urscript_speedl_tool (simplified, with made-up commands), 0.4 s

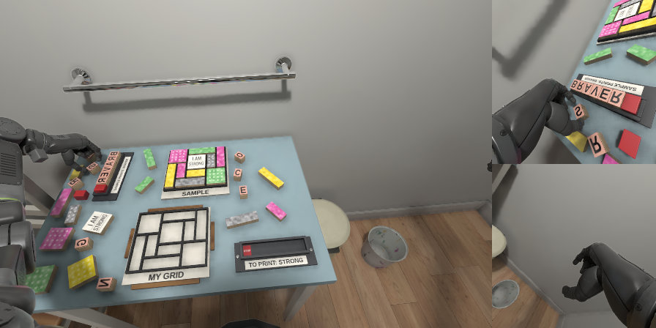R 627 472 354, 24 92 31, -27 -24 93, 34, tips 15 13 125, 15 80 125, 6 43 74, -10 40 66, -22 39 60. L -504 551 494, 2 100 3, -55 4 -83, 22, tips 15 -21 124, 15 -73 125, 6 -44 74, -10 -40 66, -22 -39 59. Base. Camera 588, -1 75 66, 100 2 0

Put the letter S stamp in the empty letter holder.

right: speedl(in_tool([0.000, 0.000, 0.000, 0.00, 0.00, 0.00]), a=5)
right: rq_move(165)
right: set_thumb([0.000, 0.000, 0.000])
right: set_index([0.000, 0.000, 0.000])
right: set_middle([0.000, 0.000, 0.000])
right: set_ring([0.000, 0.000, 0.000])
right: set_little([0.000, 0.000, 0.000])
left: speedl(in_tool([0.001, 0.002, 0.020, -0.06, 0.01, -0.01]), a=5)
left: rq_move(185)
left: set_thumb([0.000, 0.000, 0.000])
left: set_index([0.000, 0.000, 0.000])
left: set_middle([0.000, 0.000, 0.000])
left: set_ring([0.000, 0.000, 0.000])
left: set_little([0.000, 0.000, 0.000])
set_base([0.000, 0.000, 0.000])
